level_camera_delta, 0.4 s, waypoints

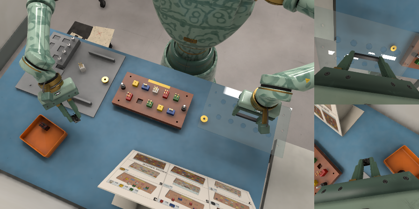R -287 741 270, 29 82 -49, -86 0 -51, 19. L 290 733 265, 0 100 0, -93 0 37, 69. Base. Camera 1671, -1 92 39, 100 1 0

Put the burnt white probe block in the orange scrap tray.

R393514456500539501481 L500499500500500500490 B500500500
